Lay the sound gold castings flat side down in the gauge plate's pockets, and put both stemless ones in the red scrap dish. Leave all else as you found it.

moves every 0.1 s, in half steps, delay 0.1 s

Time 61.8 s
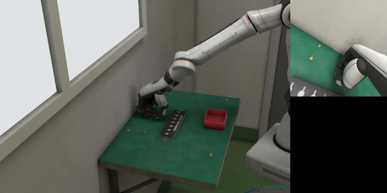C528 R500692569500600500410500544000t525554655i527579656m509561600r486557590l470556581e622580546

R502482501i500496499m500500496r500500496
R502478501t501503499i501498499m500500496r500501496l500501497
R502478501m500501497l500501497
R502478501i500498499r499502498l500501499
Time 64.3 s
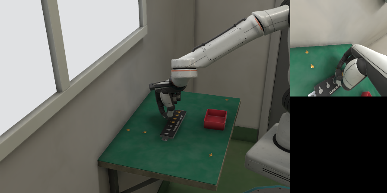C528 R513682555499600500473499596000t524554655i526579656m509564590r485561580l469559573e622580540

R520506478499534497500
R519506480499534497500
R517508483499532497500
R517512485499526497500
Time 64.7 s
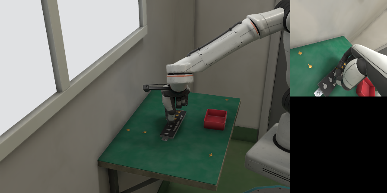C528 R517683550499600500499500600000t524554655i526579656m509564590r485561580l469559573e617581537

R513512488499518497500
R509512493500512500500
R505506498500506500500
Rt500505498i501496498m500500499r500501499l500500499
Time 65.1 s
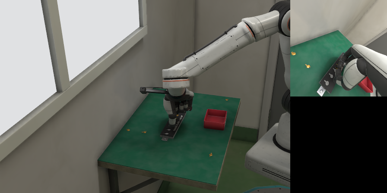C528 R520685547499600500514500599000t524554655i526579656m509564590r485561580l469559573e613582536

Rt500503499i500498499m500500501r500500501l501500500
Rt500502499m500499503r500499502l501499502
R500502500m500499505r500499504l501499504
R499508502498502499500r500499504
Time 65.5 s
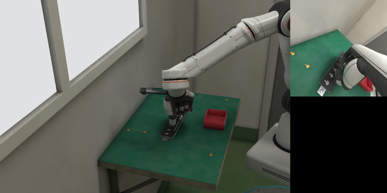C528 R520686547500600500515500599000t524554655i526579656m509564591r486560581l469559573e613583536

R497514501m500500503l501499503
R499512502
R502506501
hold
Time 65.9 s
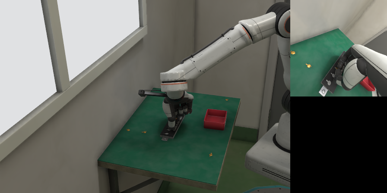C528 R519688547500600500516500599000t524554655i526579656m509563595r486559585l469557577e611583536

hold
Rm500500501
Rt500501500i500499500
Rt500499500i500501500m500500499
Rt500498500i500502500m500500499
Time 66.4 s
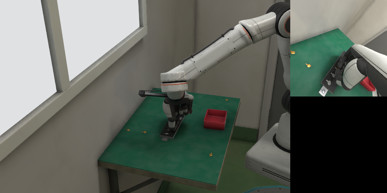C528 R519689547500600500516500599000t524554655i526579656m509563595r486559585l469557577e611583536

Rt500497500i500503500
Rt500497500i499503500
Rt500497500i499504500
hold
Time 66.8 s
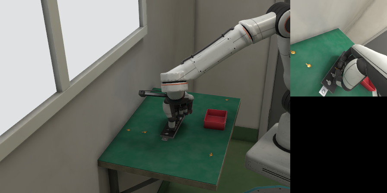C528 R519689547500600500516500599000t524551655i526581656m509563594r486559585l469557577e611583536

Rt500498500i499503500
hold
hold
hold
R500490500
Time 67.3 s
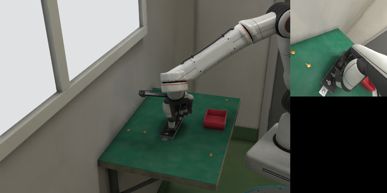C528 R519689547500600500516500599004t524549655i525585656m509563594r486559585l469557577e611583536

R498482499
R484474498500496500500i500499501m500499504r500500503l500500502
R464474492500494500500m500499507
R437480485500488500500m500500508r500501504l500500502
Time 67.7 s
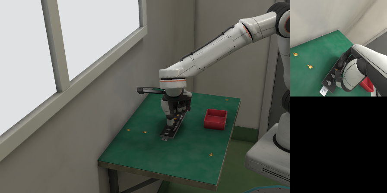C528 R517684547500600500514500599004t524548655i525585657m509562597r486559586l469557578e611583536

R421492481500484500500m499500506r500500503l500500502
R421502481500486500500r500500503l501500502
R433510484499488502500m500500503l501500502
R455514488499490502500r500499502l501500502
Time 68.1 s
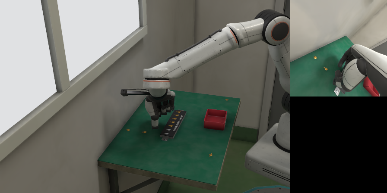C528 R501683543501600500505500600004t524548655i525585657m509561604r486559590l469557581e600588533

R476516495r500499502l500500502
R492510499499498504500
Rr500499502l500499502
Rl501499501
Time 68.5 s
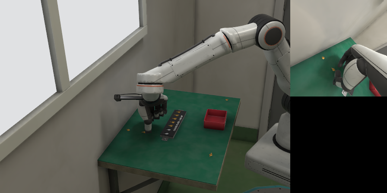C528 R495686541501600500501500600004t524548655i525585657m509562605r486558592l469557583e595591532

Rr500499501l501499501
R500500500
R494506500502500501500
R489514500
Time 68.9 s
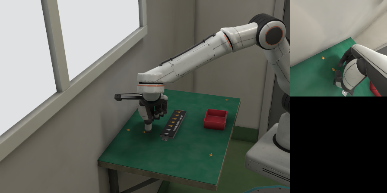C528 R495687541500600500501500600004t524548655i525585657m509562605r486557594l470556584e595591532

R492520499
R496518500
R500514500
R502510501
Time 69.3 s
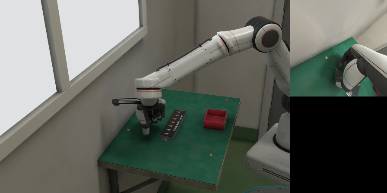C528 R493691541500600500501500600004t524548655i525585657m509562605r486557594l470556584e593593531

R502504501
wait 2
Rt500505500i500496501
hold
Rt500505499i500495500
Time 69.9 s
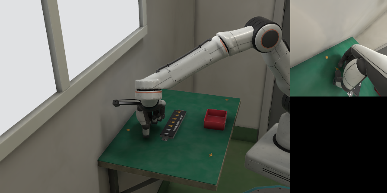C528 R493691541500600500501500600002t524549655i525584656m509562605r486557594l470556584e592593531

Rt500504499i500495500
Rt500503500
Rt500498500i500501500
Rt501500499i501499499m499500499r500500499
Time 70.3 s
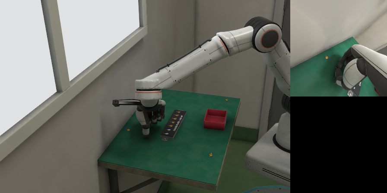C528 R493691541500600500501500600000t524554655i526579656m509562605r486557594l470556584e592593531

Rt501503497i501497498m500500496r500500496l501501496
R503496499t501505498i501495499m500499495
R503488499i500495499m500500495r500500496
R502480501m500500495r500500496l501501497
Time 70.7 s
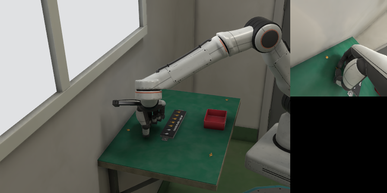C528 R493691541500600500501500600000t524553654i527579656m509561602r486557590l470556581e592593531

R502478501m500500495r500500496l501501497
R502478501t500503499i500497499m500500496r500501496l500501497
R502480501t500502499i500498499m500501496r500501496l500501497
R502484501m500501498r500502498
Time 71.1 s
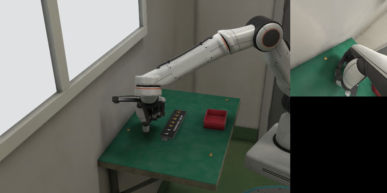C528 R493687541500600500501500600000t524553655i526579657m509561596r486558586l470558578e593593531

Rm500501500l500499500
R502496501m500500502r499501501
hold
hold
R517488500499502502500
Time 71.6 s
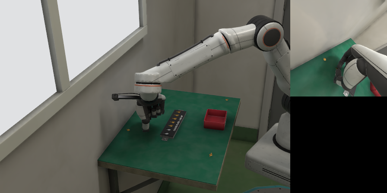C528 R493685541500600500501500600000t524553655i526579657m509562595r486559585l469557577e594592531

R539478500499506502500
R565478498500512500500
R585490498500516500500t500503499i500497498l501500501
R588500496500514500500i501496498l501500500
